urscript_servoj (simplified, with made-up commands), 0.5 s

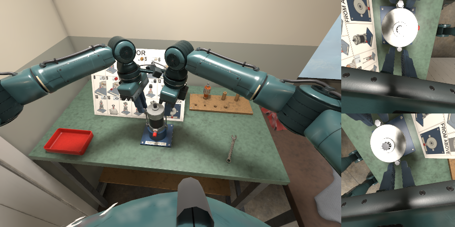R joints 78 5 -78 72 77 -88 -13, 505 57 1004, 3 15 -99, 98 -20 0, 15. L joints 76 36 -75 87 85 -90 -53, 510 153 1004, -3 -15 -99, -98 20 0, 15. Torso joints 468. Base. Head 6 46. Camera 110 8 1397, 69 7 -72, 11 -99 0
right: servoj([1.3539, 0.0817, -1.3531, 1.2510, 1.3374, -1.5405, -0.2342])
right: rq_move(219)
left: servoj([1.3231, 0.6316, -1.3109, 1.5172, 1.4905, -1.5756, -0.9210])
left: rq_move(220)
set_torso([0.468])
set_base([0.000, 0.000, 0.0000])
set_head([0.1057, 0.7989])

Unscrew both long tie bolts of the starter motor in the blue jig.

right: servoj([1.3622, 0.0595, -1.3542, 1.1735, 1.3901, -1.5495, -0.5778])
right: rq_move(244)
left: servoj([1.3030, 0.6552, -1.2973, 1.5789, 1.4460, -1.5516, -0.5980])
left: rq_move(245)
set_torso([0.469])
set_head([0.1050, 0.7961])
